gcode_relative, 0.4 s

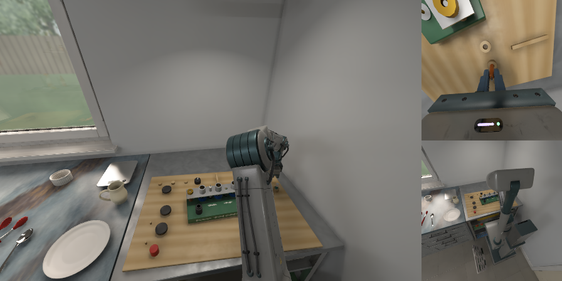R 561 -231 980, 0 0 -100, 97 -26 0, 11. Base. Camera 14 137 1539, 87 -13 -48, -14 -99 0

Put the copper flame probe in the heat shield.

G91 G1 X-2.8 Y33.4 Z67.9 A0.0 B0.4 C-0.4 S0.0
